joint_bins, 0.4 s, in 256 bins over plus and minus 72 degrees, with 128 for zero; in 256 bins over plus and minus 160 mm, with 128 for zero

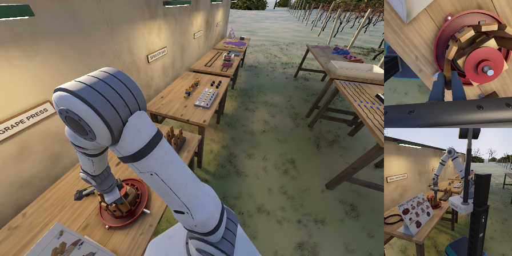R joints -38 26 126 0 28 -60, 388 252 185, -1 -1 -100, 99 13 -1, 11. Torso joints 605. Base. Camera -4 108 844, 64 -38 -67, -50 -86 0

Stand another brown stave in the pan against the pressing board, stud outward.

128 135 128 128 120 128 0 128 128 128 128
